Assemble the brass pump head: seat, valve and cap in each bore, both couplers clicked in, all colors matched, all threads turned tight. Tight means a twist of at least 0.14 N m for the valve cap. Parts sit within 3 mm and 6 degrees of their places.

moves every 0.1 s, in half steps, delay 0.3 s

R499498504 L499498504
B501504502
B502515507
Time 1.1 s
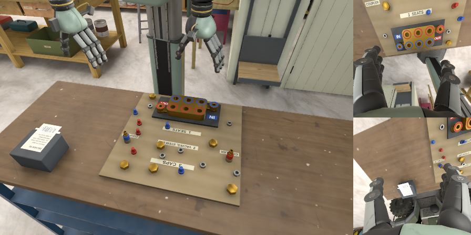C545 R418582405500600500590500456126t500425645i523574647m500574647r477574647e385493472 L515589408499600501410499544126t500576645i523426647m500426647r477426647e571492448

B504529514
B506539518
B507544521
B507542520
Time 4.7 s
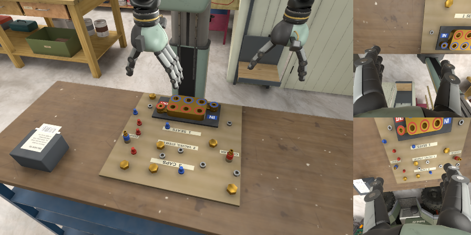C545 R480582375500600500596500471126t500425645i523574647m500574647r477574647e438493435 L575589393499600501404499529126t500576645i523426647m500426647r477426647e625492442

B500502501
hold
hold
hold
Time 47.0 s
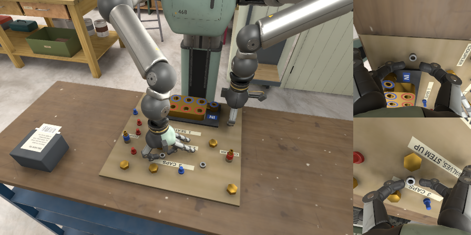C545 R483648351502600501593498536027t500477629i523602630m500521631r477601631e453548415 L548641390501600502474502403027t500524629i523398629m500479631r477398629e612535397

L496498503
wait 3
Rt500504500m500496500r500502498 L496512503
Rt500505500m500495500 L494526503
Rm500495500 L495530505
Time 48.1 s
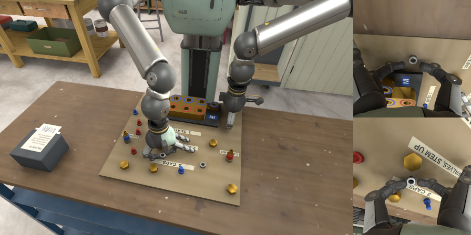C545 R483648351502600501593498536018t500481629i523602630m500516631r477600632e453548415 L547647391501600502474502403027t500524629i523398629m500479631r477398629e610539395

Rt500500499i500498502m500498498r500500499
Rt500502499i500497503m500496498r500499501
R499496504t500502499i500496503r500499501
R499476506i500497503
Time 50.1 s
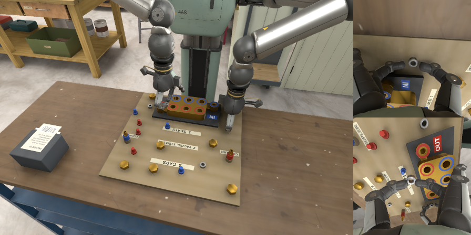C545 R486626398501600501538498592013t500482629i523592638m500513630r477592637e427523428 L547649391501600502474502403027t500524629i523398629m500479631r477398629e610540395

R510530510500494500500
R506520501
R502506500
hold
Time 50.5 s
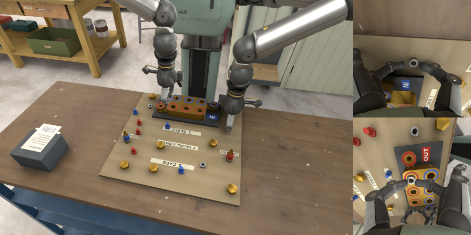C545 R488632406500600502525498597013t500482629i523592638m500513630r477592637e428525427 L547649391501600502474502403027t500524629i523398629m500479631r477398629e610540395

hold
hold
hold
hold
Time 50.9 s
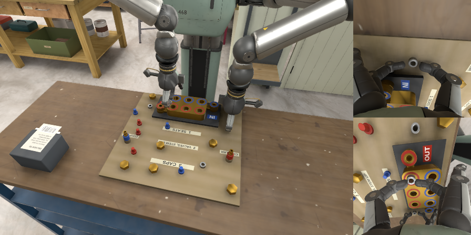C545 R489633405500600502525498597013t500482629i523592638m500513630r477592637e428525426 L547649391501600502474502403027t500524629i523398629m500479631r477398629e610540395

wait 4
R508508500
R514516499
R512516500
R508512498
R506506499
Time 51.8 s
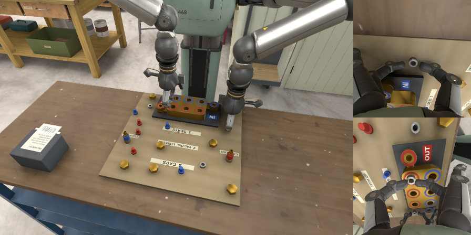C545 R490634405500600502525498597013t500482629i523592638m500513630r477592637e429527425 L547649391501600502474502403027t500524629i523398629m500479631r477398629e610540395

R506502501
R502500502
R496500503
R496500503
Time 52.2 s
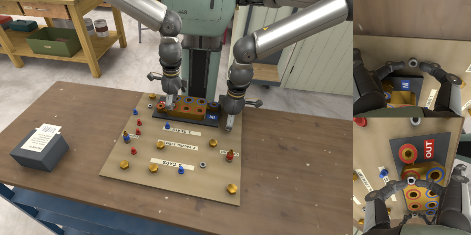C545 R492637404500600502525498597013t500482629i523592638m500513630r477592637e431528424 L547649391501600502474502403027t500524629i523398629m500479631r477398629e610540395

R502500502
R502502502
R496502503
R496502503
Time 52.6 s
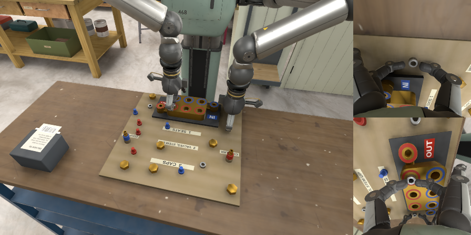C545 R492637404500600502525498597013t500482629i523592638m500513630r477592637e431528424 L547649391501600502474502403027t500524629i523398629m500479631r477398629e610540395

R498502502
hold
hold
hold
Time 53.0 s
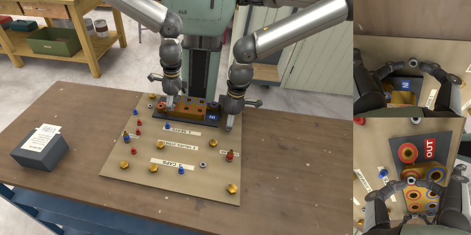C545 R492638404500600502525498597013t500482629i523592638m500513630r477592637e431529424 L547649391501600502474502403027t500524629i523398629m500479631r477398629e610540395

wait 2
R498500502i500503498m500499500 Lt500496500m500504500
Rt500499500i500501500m500499500 Lt500494500m500505500
Rm500501500 Lm500505500
Lm500505500
Rt500497500i500503498m500505500r500503498 Lt500497500m500505500
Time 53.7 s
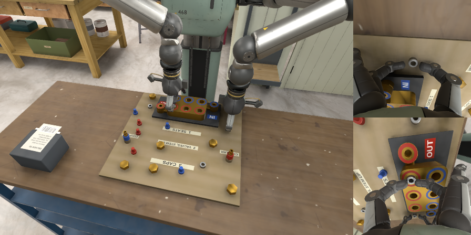C545 R492638404500600502525498597013t500482629i523593638m500513631r477592637e431529424 L547649391501600502474502403024t500522629i523398629m500480631r477398629e610540395

Rt500496500i500506495m500506500r500506495 Lt500497500
Rt500498500i500507494r500508494 Lt500501499m500501499
Ri500505496r500507494 Lt500500498i500503503m500502498r500503503
Ri500508494 Li500504504r500504504
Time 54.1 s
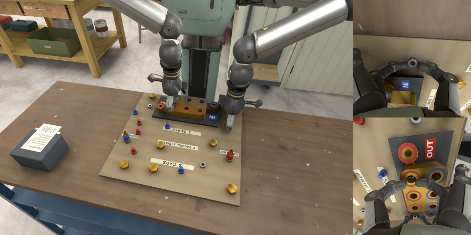C545 R492638404500600502525498597017t500480629i523594636m500515631r477594636e431529424 L547649391501600502474502403015t500518630i523398629m500485631r477398629e610540395

Rr500502498 Lt500498499i500505505m500503499r500505505
R495494505500502500500i500504496 Li500505504r500505504
R487484509500504500500r500502498 Li500502502r500502502
R469482516500508500500i500502498r500504496
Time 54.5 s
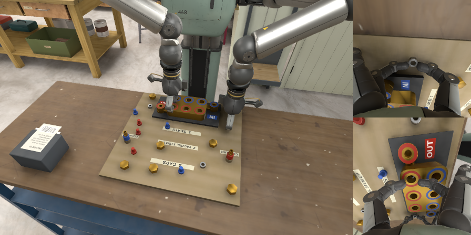C545 R492638404500600502525498597023t500479629i523600632m500519631r477599632e431529424 L547649391501600502474502403014t500518628i523400631m500486630r477400631e610540395

R445490529500516498500i500504496 Li500501501r500501501
R428498536500520498500i500504496r500504496e432498538 L498490502i500501501r500501501
R420502538500522500500e431498542 L496472503
R427506534500520500500t500498500i500504496m500502500e437504541 L492450510
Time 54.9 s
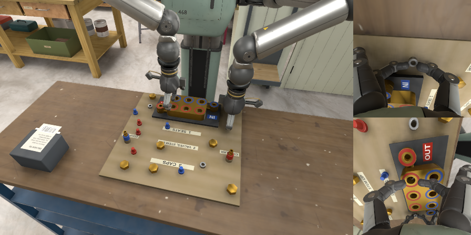C545 R487636407500600502530498595023t500479629i523600632m500519631r477599633e424528427 L547649391501600502474502403014t500518628i523403634m500487630r477403634e610540395

R439510532500518500500i500504496 L481430520500502500500
R456514523500512502500m500502500 L466426533500504500500
R476520513500506502500r500504496 L450438548500506500500e458458496
R491518506 L440456558500506500500e441466489
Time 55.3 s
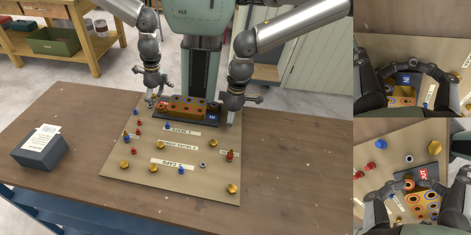C545 R471637414502600501544498590024t500478629i523600632m500520631r477598633e409528437 L546641392501600502474502403013t500518629i523404635m500487630r477404635e610535396

R498508502500502500500 L435472564500508500500e430478485
L438490561502508500500e428490483
Rr500504496 L447506551
R500498502 L460518536500504500500
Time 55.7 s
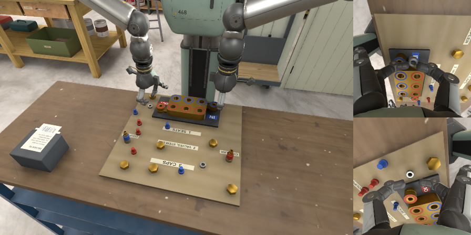C545 R466640416501600502548498587026t500477629i523600632m500521631r477598633e407531438 L534629402501600501470502405013t500518629i523404635m500487630r477404635e599527394

L477526519
L489522508500500502500
Rr500504496 L498510502
hold
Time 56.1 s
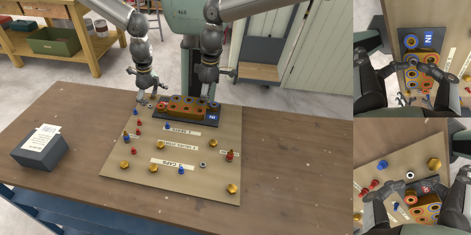C545 R466641416501600502549498587027t500477629i523600632m500521631r477598633e407531438 L524632412502600502466502406013t500518629i523404635m500487630r477404635e586529391

hold
hold
Rr500504496
hold
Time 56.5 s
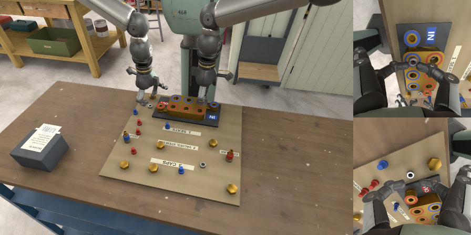C545 R466641416501600502549498587027t500477629i523600632m500521631r477597634e407531438 L523634412501600502466502406013t500518629i523404635m500487630r477404635e586530391

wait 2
Rr500504497
R502498502 L502500502
hold
Rr500504496
L502498502
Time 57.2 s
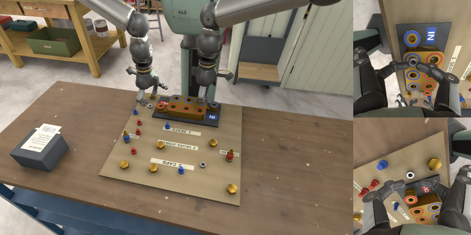C545 R466640416501600502549498587027t500477629i523600632m500521631r477598633e407531438 L523634412501600502466502406013t500518629i523404635m500487630r477404635e586530391

Rr500504497
hold
hold
Rr500501499
hold
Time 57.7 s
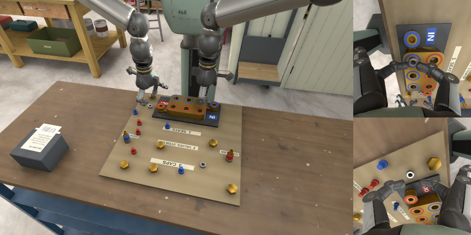C545 R467640416501600502549498587027t500477629i523600632m500521631r477600631e407531438 L524634412501600502466502406013t500518629i523404635m500487630r477404635e587530391

hold
R502514500 L493506505
R502528498 L487514509
R502532498 L487516507
R502526500 L491512504
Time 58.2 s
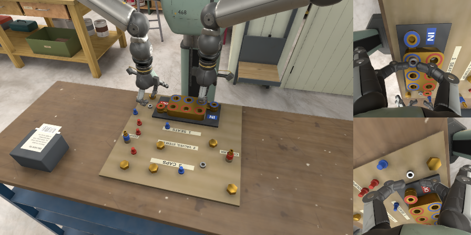C545 R467641416501600502549498587027t500477629i523600632m500521631r477602629e407531437 L524634412501600502466502406013t500518629i523404635m500487630r477404635e586531391

R502518502 L493506505
R502510502 L495502505
L500500502
L504500501
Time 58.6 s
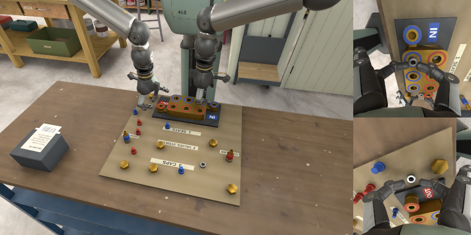C545 R467647415501600502549498587027t500477629i523600632m500521631r477602629e408536435 L521637413501600502466502406013t500518629i523404635m500487630r477404635e582533390

L502502502
L496502503
L498500502
L502500502
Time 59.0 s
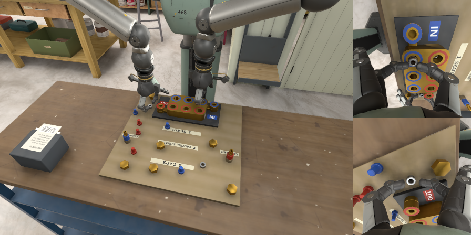C545 R467648415501600502549498587027t500477629i523600632m500521631r477602629e408536435 L521638413501600502466502406013t500518629i523404635m500487630r477404635e582533390

L504502501
L502504502
hold
R500500502
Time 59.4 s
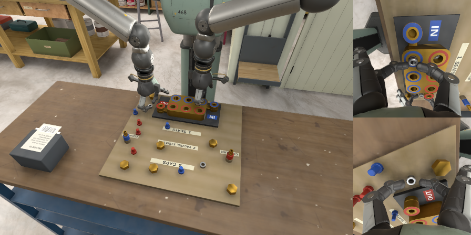C545 R467648415501600502549498587027t500477629i523600632m500521631r477602629e408536435 L520638413501600502466502406013t500518629i523404635m500487630r477404635e582534390

hold
hold
hold
Rt500504500i500503497m500496500 Lt500499500
Rt500505500m500495500 Lt500501500m500501500
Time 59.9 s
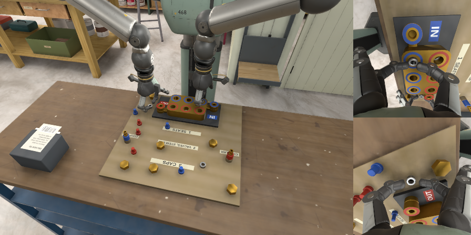C545 R467648415501600502549498587027t500477629i523600632m500521631r477602629e408536435 L521639413501600502466502406013t500518629i523404635m500487630r477404635e582534390

Rm500495500 Lm500499500
Rt500504500m500495500 Lt500501500
Rt500503500m500495500 Lt500502500i500499499m500496500r500499499
Rt500503500 Lt500503500i500496497m500494500r500496497
Rt500499499m500499499 Li500495496r500495496
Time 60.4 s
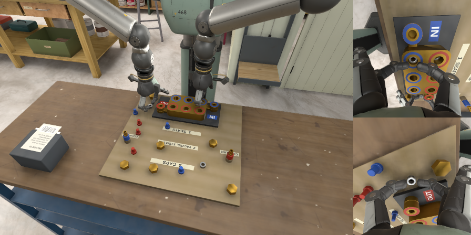C545 R467648415501600502549498587017t500481629i523599632m500516631r477602629e408536435 L521639413501600502466502406014t500518629i523404635m500486630r477404635e582534390

Rt500500499i500501499m500498498r500497503 Li500496497r500496497
Ri500499500r500495504 Li500496496r500496496
Rt500502499m500497499r500495504 Li500497497r500497497
Ri500500499 L501492496t500502500i500496496m500498500r500496497
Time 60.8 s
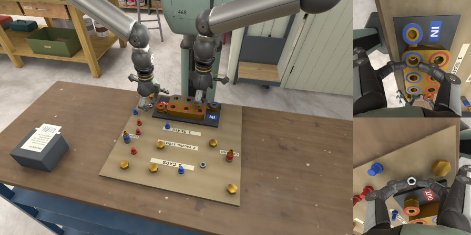C545 R467648415501600502549498587015t500482629i523599632m500514630r477602630e408536435 L521639413501600502466502406022t500521629i523401632m500481630r477401632e582534390

Ri500502499r500496503 L501478484500496500500i500496496
Rr500496503 L500472457500490500500
Rr500496503 L500476427500484500500e520484506
R502488502 L498482405500480500500
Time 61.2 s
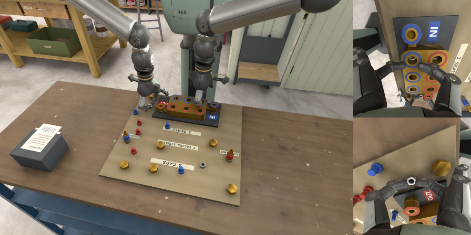C545 R467648415501600502549498587014t500482628i523594636m500514630r477597634e408536435 L521637411501600502467502405025t500522629i523401633m500479630r477399631e583533390

R502468502i500499500 L498488396500478500500
R513444504500496500500e507460507 L500496396500478500500i500496496
R530422506500490500500i500498501e517444505 L498498396498478500500
R553422510500482500500i500497502e535448493 L498500396498478500500
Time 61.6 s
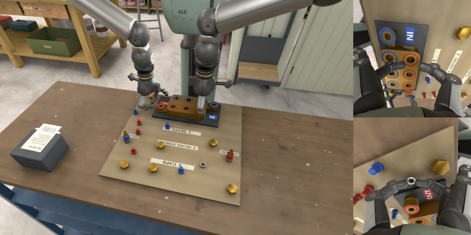C545 R467645415501600502549498587013t500482629i523596634m500513630r477593637e408534436 L520633392501600503481503402026t500523629i523402633m500479630r477397629e587531391

R578436513500476500500e557458477 L500502394498478500500
R588462513502474500500e570476464 L500506394498478500500i500496496
R584488512502476500500e572490462 L498508396498478500500
R565510510500482500500 L497514403500480500500
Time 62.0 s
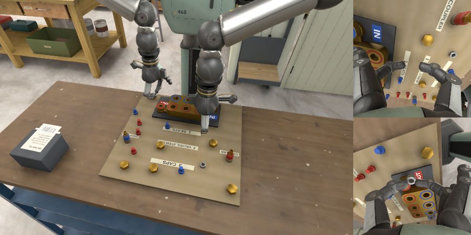C545 R478630417501600501538498593013t500482629i523593636m500513630r477593637e415523434 L519633369500600503498503400026t500523629i523402633m500479630r477397629e584533390

R538524505 L498518415498482500500i500493494
R515524501 L499524441498486498500
L498528468i500496496
L498522488498498500500
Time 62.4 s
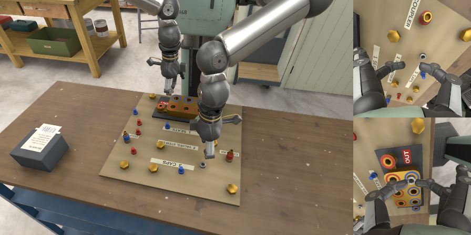C545 R492631418500600502525498597013t500482629i523593637m500513630r477593637e428523427 L519637347500600503513503401027t500523629i523402633m500479630r477397629e574538389

hold
L503500504i500496497
Li500496496
hold
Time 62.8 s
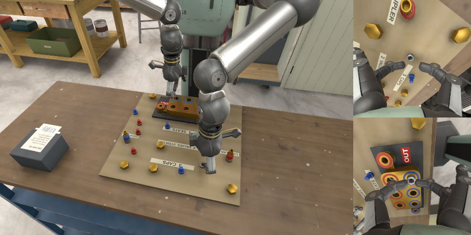C545 R492633418501600502525498597013t500482629i523593637m500513630r477593637e429524426 L518641342500600503516503401027t500523629i523401632m500479630r477397629e570542388

Li500499499
hold
hold
hold
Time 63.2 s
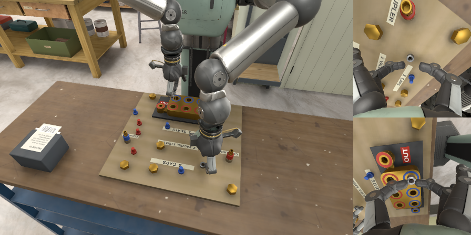C545 R492633418501600502526498597013t500482629i523593637m500513630r477593637e429524426 L518641342500600502516502401027t500523629i523397629m500479630r477397629e570542388

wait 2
R506508499 L495514507
R512518498 L492528512
R512518498500498500500 L492530512
R508512498 L495524507
R506506501 L499516504
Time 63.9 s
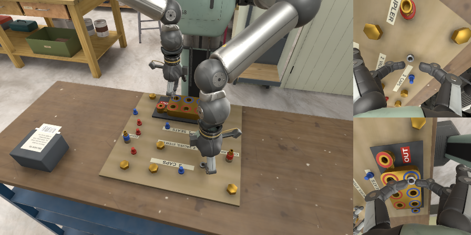C545 R493634418501600502526498597013t500482629i523593637m500513630r477593637e430526425 L518644343500600502516502401027t500523629i523397629m500479630r477397629e570543388

R507502503 L501510504
R502500502
R498500502
R498500502
